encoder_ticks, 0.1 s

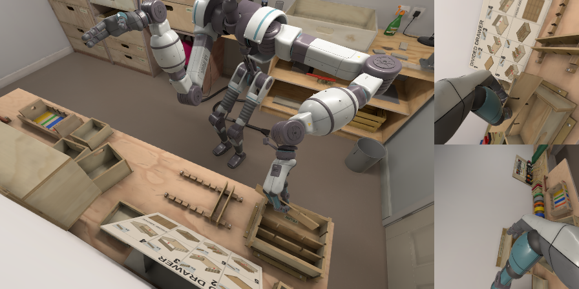R joints 71 -21 -4 132 -11 -92 96, 731 -37 539, 72 69 8, 67 -67 -32, 119, tips 21 -14 152, 30 130 154, 6 130 155. L joints 94 96 -74 112 41 -61 27, 594 720 166, -6 57 -82, -100 -9 1, 1, tips 21 -46 153, 30 -67 154, 6 -68 154. Torso joints 418. Base. Camera 982 757 849, -46 -44 -77, -71 70 3
2850,1804,1998,3545,1927,1007,3135,119,21,-14,152,30,130,154,6,130,155,3113,3145,1203,3328,2518,1357,2352,1,21,-46,153,30,-67,154,6,-68,154,418,0,0,2048

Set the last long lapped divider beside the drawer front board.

2850,1804,1998,3545,1927,1007,3135,119,21,-14,152,30,130,154,6,130,155,3117,3149,1194,3298,2507,1315,2396,0,22,-61,148,29,-58,150,6,-63,152,418,0,0,2048
